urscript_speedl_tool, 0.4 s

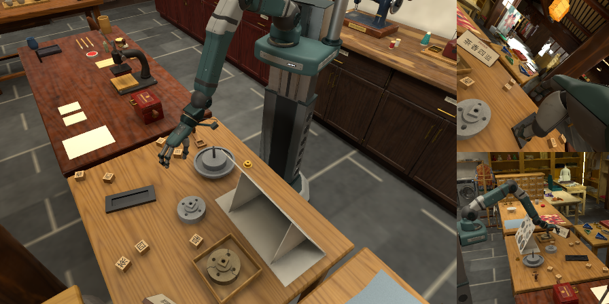R -202 745 726, -18 96 -21, -64 -28 -72, 71, tips 15 4 124, 21 90 125, 5 89 125. Base. Camera 958, -1 70 72, 100 1 0

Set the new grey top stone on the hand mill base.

speedl(in_tool([0.020, -0.039, 0.204, 0.33, 0.01, -0.03]), a=5)
rq_move(67)
set_thumb([0.000, 0.000, 0.000])
set_index([0.000, 0.000, 0.000])
set_middle([0.000, 0.000, 0.000])
set_base([0.000, 0.000, 0.000])
